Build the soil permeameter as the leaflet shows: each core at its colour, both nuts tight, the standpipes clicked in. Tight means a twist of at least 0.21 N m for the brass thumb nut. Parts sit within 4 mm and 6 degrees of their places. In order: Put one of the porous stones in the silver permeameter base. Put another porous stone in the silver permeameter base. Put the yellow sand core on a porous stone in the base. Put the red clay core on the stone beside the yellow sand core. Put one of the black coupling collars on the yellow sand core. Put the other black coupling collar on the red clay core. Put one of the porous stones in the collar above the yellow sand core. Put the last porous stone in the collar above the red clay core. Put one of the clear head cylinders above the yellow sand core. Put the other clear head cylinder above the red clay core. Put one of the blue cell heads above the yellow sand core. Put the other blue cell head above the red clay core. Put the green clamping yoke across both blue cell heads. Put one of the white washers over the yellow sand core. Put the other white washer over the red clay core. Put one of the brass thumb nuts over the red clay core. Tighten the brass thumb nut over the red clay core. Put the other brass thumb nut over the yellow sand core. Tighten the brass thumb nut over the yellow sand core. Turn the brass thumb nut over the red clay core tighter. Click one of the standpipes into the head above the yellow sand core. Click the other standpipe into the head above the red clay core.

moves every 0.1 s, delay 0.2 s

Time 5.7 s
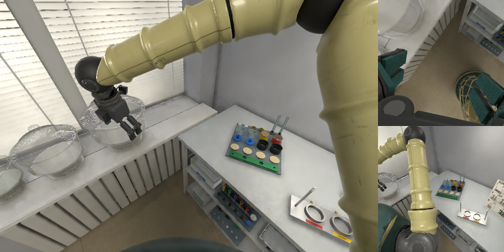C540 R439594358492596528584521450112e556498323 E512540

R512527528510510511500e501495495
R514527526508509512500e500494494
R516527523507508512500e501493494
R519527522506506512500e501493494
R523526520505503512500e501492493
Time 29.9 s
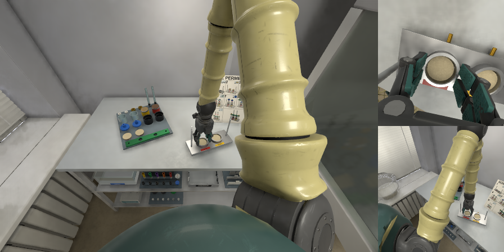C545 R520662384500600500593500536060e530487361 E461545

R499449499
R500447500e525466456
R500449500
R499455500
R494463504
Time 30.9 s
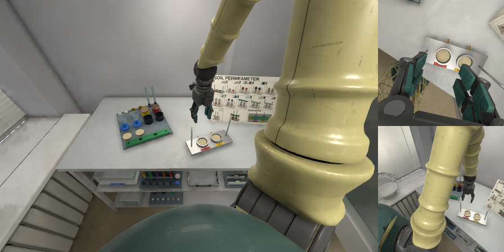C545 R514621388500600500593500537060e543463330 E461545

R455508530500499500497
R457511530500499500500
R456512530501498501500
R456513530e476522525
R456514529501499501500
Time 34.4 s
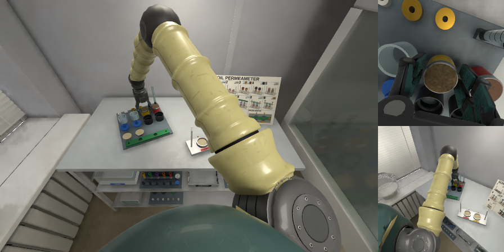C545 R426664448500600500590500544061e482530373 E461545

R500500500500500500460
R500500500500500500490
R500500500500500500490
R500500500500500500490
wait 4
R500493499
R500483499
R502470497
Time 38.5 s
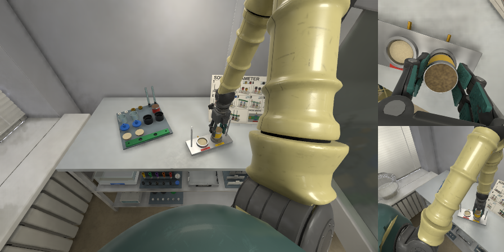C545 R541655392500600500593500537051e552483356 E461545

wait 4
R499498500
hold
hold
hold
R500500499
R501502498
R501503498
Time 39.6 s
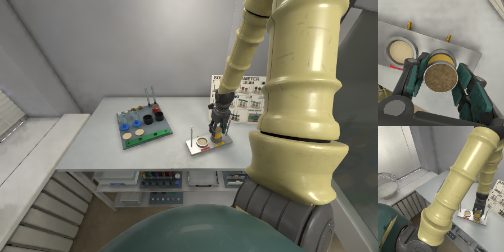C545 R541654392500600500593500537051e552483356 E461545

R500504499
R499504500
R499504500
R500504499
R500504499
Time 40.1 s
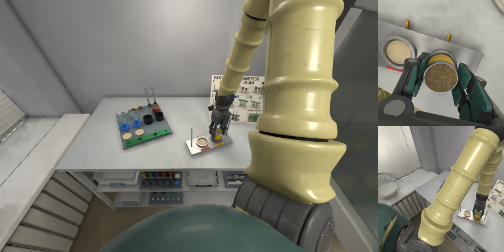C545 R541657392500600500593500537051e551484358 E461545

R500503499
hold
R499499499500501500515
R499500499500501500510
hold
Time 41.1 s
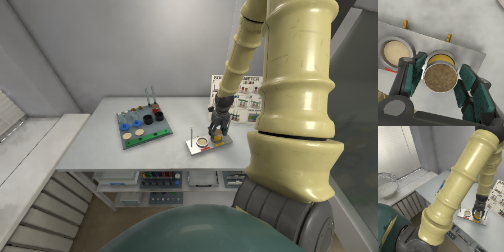C545 R541659392500600500593500536061e551486360 E461545

R499484500
R497475501
R492471504
R479473513e495486484
R466479522500499499508e486493493
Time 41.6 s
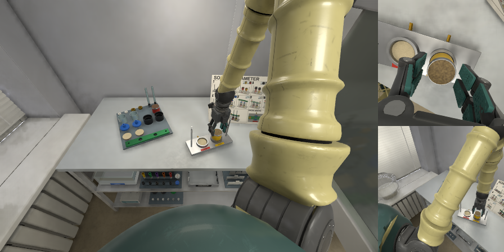C545 R540651392499600500593501536061e552481355 E461545

R458486528e479500502
R455491530500500500500e476504507
R454494529
R453497529
R453499530
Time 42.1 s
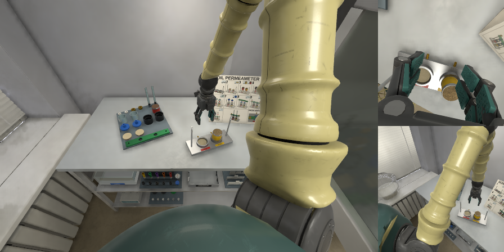C545 R520642405501600500593499536069e543478352 E461545

R453500531
R454501530
R454502529
R453503530
R454504530
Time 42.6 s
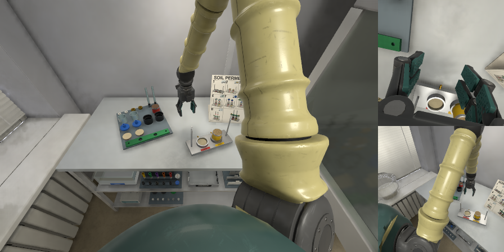C545 R495642422501600500593499536069e527485359 E461545

R455505530
R455505530
R454506529
R454507530
R455509530
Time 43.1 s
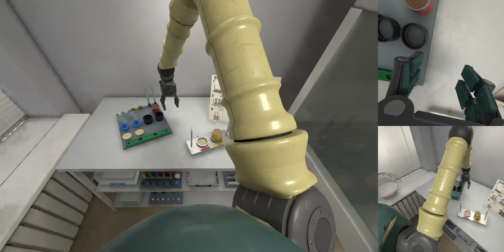C545 R469645438501600500593500536069e511498366 E461545

R457510528
R464510524
R472509519
R482508512
R490506506
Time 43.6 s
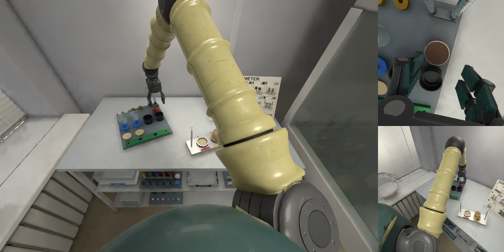C545 R447650453501600499593500536069e496515373 E461545

R496503502
hold
hold
hold
hold
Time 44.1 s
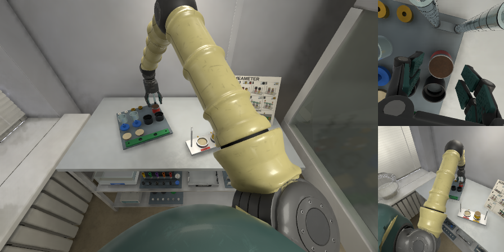C545 R442652456500600500593500536069e493521375 E461545

hold
hold
R501500500
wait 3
R500503499e503503503
R500508499
R500516500
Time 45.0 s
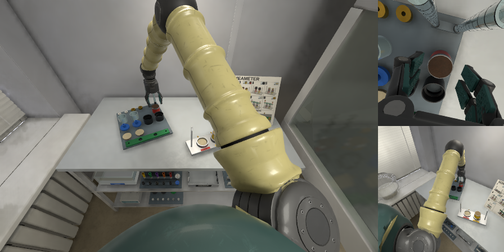C545 R443652456500600500593500536069e493521375 E461545

R500520500
R500519499
R500515499
R500509500
R500505500
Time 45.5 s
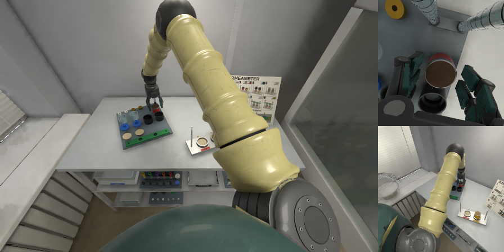C545 R443661455500600500593500536069e493526377 E461545

hold
hold
R500500499500500500460
R500500499500500500460
R500500500500500500460
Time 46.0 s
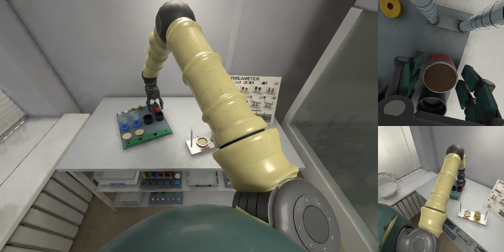C545 R443664456500600500593500536069e492528378 E461545

R500499500500500500460
R500499500500500500490
R499499500500500500490
R499499500500500500490
hold
R500499499
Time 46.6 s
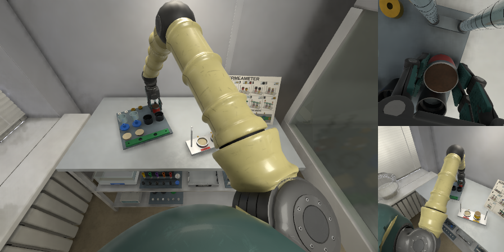C545 R443664456500600500593500536051e492528378 E461545

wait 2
R500492500
R500482499
R502467497
R505455494
R512450488
R519452481
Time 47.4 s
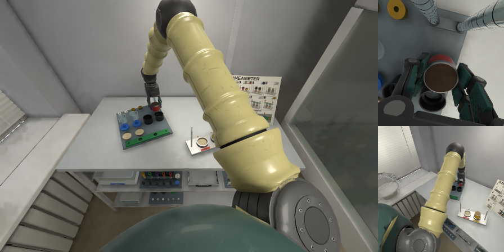C545 R443659455500600500593500536051e493523376 E461545

R525458475
R530463471
R533468468
R534471466
R536476465
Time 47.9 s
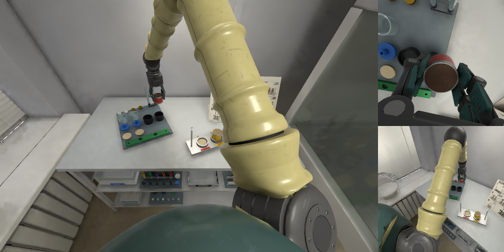C545 R454633445500600501593500536051e504500365 E461545

R537479464
R538482464e531470477
R538484463
R539488462
R540490462
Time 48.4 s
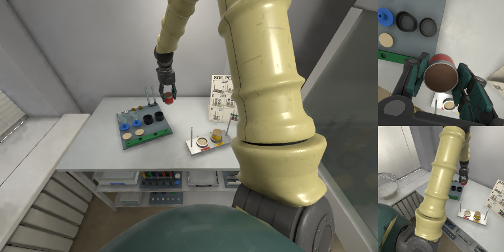C545 R474621427500600501593500536051e520480352 E461545

R540493462
R540496462
R540501462
R540505462
R539511462
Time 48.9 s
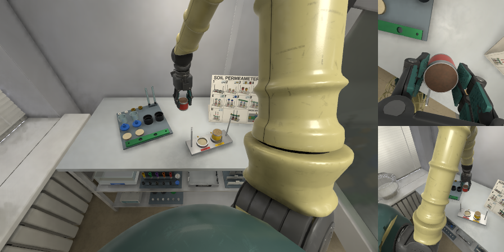C545 R496617407500600501593500536051e534468338 E461545

R537518464
R532528469
R525537476
R515545485
R507548493
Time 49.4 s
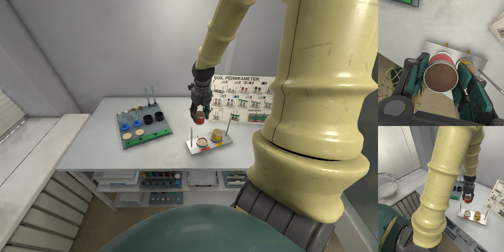C545 R516626388500600501593500536051e543465333 E461545

R502544498
R500535499
R500524499
R500514499
R500507499
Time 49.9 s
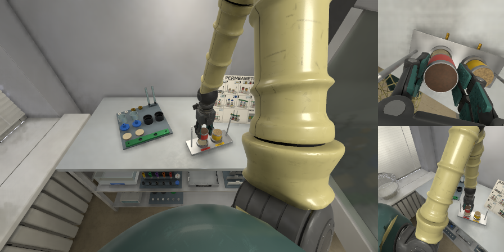C545 R520650383500600500593500536051e535477350 E461545

R500503499
hold
R499499500
hold
hold
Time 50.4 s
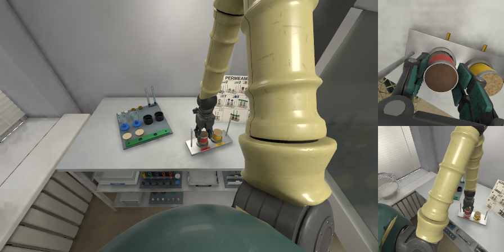C545 R520655383500600500593500536051e533481355 E461545

R500499499
R500501499
R500503500
R499504500
R500504500
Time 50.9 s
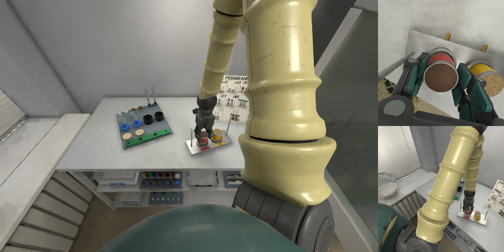C545 R520655383500600500593500536051e533481355 E461545

R500504499
R500504499
R500504499
R499503500
R499502500
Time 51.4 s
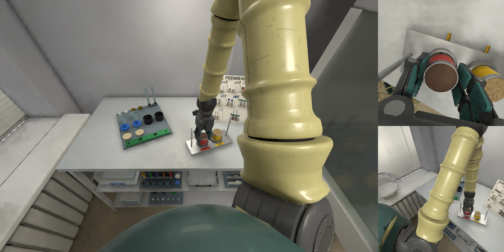C545 R520658383500600500593500536051e531483357 E461545

R500501499500500500514
R500499499500500500510
hold
hold
hold
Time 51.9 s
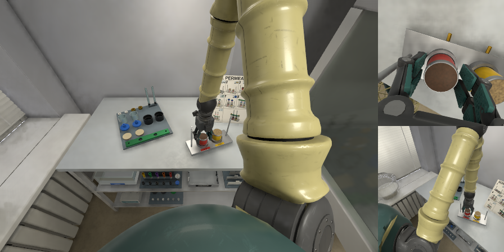C545 R520659383500600500593500536062e531484358 E461545

hold
R500492500
R500482500
R499467499
R499455498e522469464
R500447499e527466457
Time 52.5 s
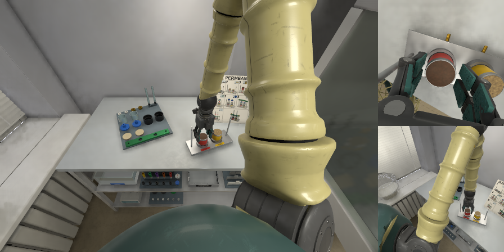C545 R520654383500600500593500536061e533481355 E461545

R499447500500500500500e524469455
R492453501500502500500
R483462503500504500500
R469475509499508500500
R457488514499513500515
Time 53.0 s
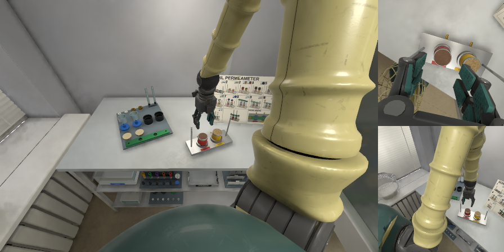C545 R518627384500600501594500534061e543465334 E461545

R452501521500516500500
R451509526500517500500
R454514529500517500500
R457516532500517501500
R460519535500517501500
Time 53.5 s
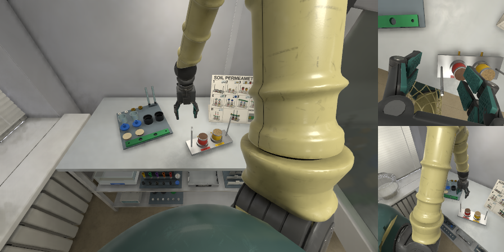C545 R495625394501600500600499508076e526466333 E461545

R461521537500517501500
R462522538501517500500
R465522538501517500500
R466522538501517501500
R467523539501517501500
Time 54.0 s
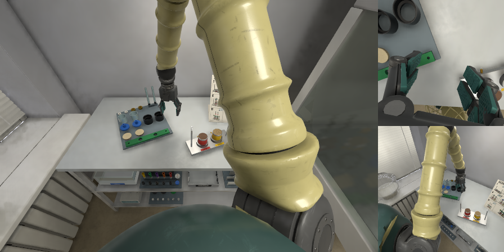C545 R474635413501600499597499477076e503480345 E461545

R467525539501517501500e471538522
R468526537501516500500e473539521
R474525530501511500500e477536517
R480522522501507501500
R488517513501504501500
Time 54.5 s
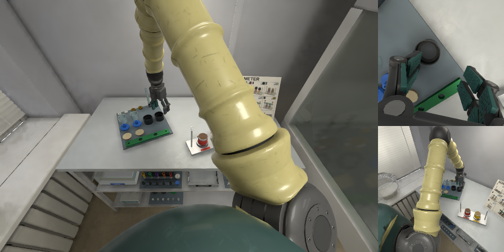C545 R456649433501600499586499449076e485500356 E461545

R494512507
R498506503
R499501501
hold
R500500499
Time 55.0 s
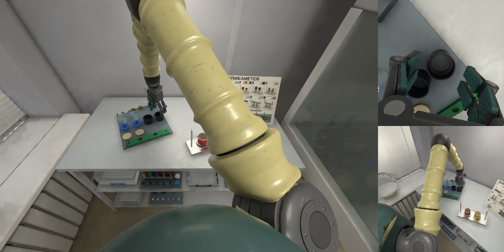C545 R451655438500600500583500444076e480510361 E461545

hold
R500504500
R501508499
R501515499
R500519500
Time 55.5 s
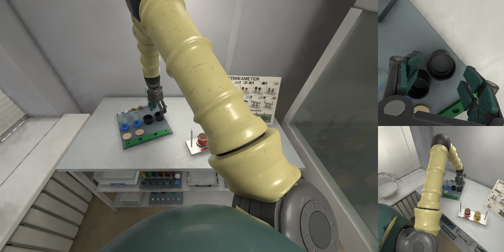C545 R451657438500600500583500445076e480511361 E461545

R500519500
R500514500
R500509499
R500505499
hold
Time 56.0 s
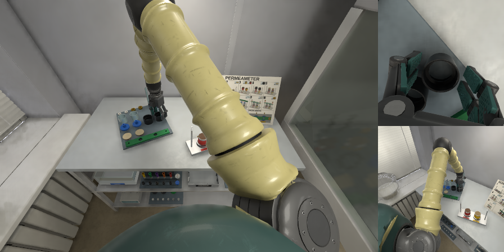C545 R451665438500600500583500445076e479516364 E461545

hold
R500499500500500500460
R500499500500500500460
R500500500500500500460
R500500499500500500460
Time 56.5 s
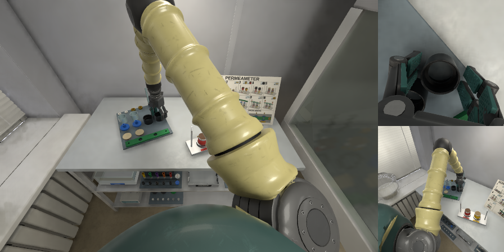C545 R451666438500600500583500445072e478517365 E461545

R500500499500500500490
R500500500500500500490
R500500500500500500490
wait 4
R500492499
R502484499
R510474494500498500500
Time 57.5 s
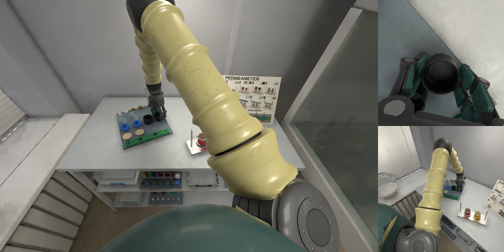C545 R451666438500600500583500445058e479517365 E461545

R522470487500494500500
R534471482500490500500
R542477478500486500500
R546483476500484499500
R548486475499484499500
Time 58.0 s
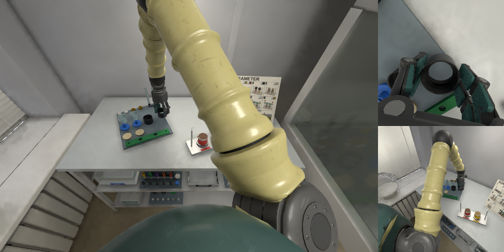C545 R460654434500600501588501452058e487504361 E461545

R548489474499484499500
R549490474499484500500
R549492474499484500500
R550493475500483499500
R549495475500484499500
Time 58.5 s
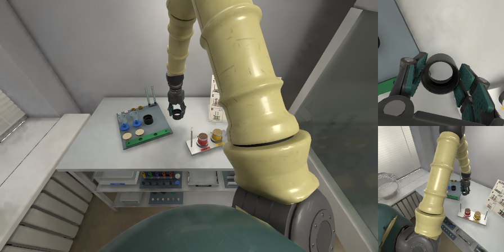C545 R486646420499600500598501480058e509488357 E461545

R548496474500484499500
R549497474500484499500
R550498474499484499500
R549499475499484499500
R547501476500485499500
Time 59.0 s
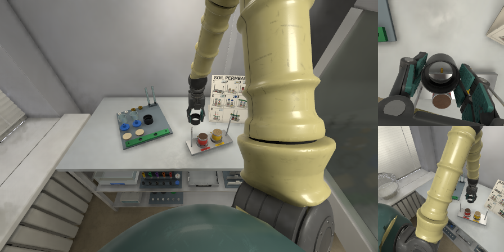C545 R513644406499600501599500511058e532480353 E461545

R542502478500488499500e536496493
R534503482500492499500e528498495
R524504488e515500498
R514505493500499499500e506501500
R506504496e501502502
